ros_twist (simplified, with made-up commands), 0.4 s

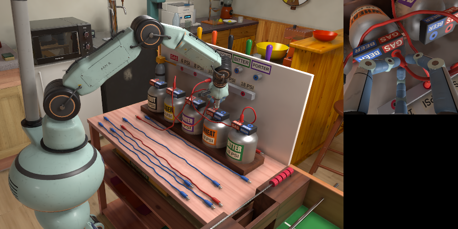R 660 -119 241, 35 36 -87, 60 63 50, 15, tips 0 -10 142, 16 9 145, -15 10 144. Base. Camera -305 -945 844, 57 67 -47, 78 -63 3

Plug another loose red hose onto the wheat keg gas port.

twist: {linear: {x: 0.011, y: 0.007, z: 0.024}, angular: {x: -0.33, y: 0.34, z: -0.01}}
gripper: {position: 0.013}
thumb: {thumb_x: 0.000, thumb_y: 0.000, thumb_z: 0.000}
index: {index_x: 0.000, index_y: 0.000, index_z: 0.000}
middle: {middle_x: 0.000, middle_y: 0.000, middle_z: 0.000}
cmd_vel: {linear: {x: 0.000, y: 0.000}, angular: {z: 0.000}}
